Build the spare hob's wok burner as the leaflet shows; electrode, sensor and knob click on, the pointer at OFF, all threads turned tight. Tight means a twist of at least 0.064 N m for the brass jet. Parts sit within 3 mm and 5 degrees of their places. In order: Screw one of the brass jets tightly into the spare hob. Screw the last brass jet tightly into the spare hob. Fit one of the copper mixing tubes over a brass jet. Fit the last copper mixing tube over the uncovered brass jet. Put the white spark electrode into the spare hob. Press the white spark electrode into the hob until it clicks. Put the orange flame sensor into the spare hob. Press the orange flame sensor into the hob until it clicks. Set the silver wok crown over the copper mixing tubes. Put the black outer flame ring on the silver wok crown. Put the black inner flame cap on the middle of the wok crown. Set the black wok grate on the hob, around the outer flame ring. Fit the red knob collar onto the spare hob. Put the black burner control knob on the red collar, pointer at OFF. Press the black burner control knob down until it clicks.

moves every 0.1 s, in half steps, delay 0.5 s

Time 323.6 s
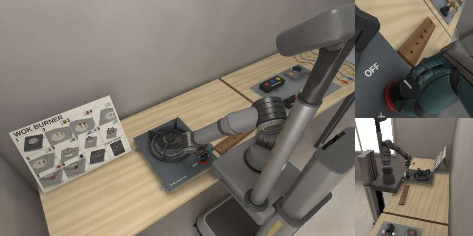C546 R530717402500600499579501562031t513516604i520560605m505559605e567618369

R499492502t500499500i500502500m500502500
R501480503t500498500i500502500m500502500
R503468504t500495500i500506500m500507500
R507464508t500494500i500507500m500507500
R517472515503500499500t500497500
R529484523
R533494524m501501500
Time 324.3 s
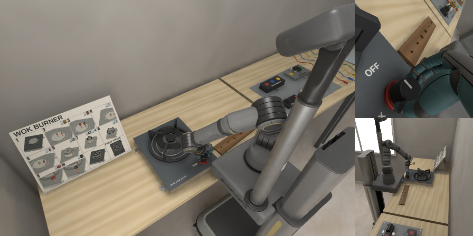C546 R529717402500600499579501562035t512514605i520562605m505561605e567618369

R527498522
R517500515
hold
R503500504502500501500
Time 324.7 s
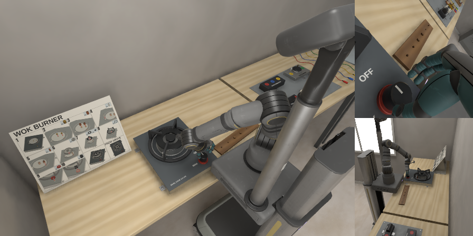C546 R530712403500600499579501562046t512509605i520568605m505568605e571615373

hold
hold
hold
R501504503
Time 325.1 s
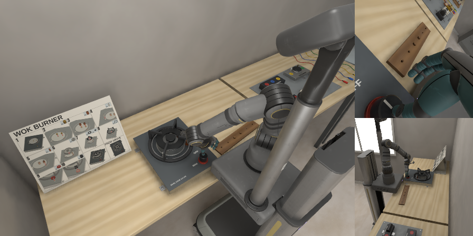C546 R535711406500600500579500562047t512509605i520569605m506569605e574613377

R501508503
R501518503498500499500
R501524503
R501524503
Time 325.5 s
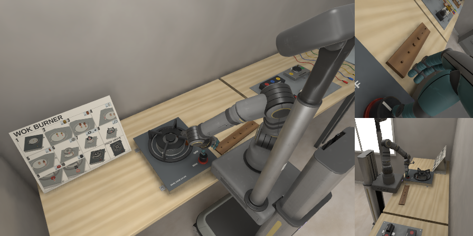C546 R535711406500600501579500562047t512509605i520569605m506569605e574613377

R501528503
R502526501
Rt501502501
R500514500
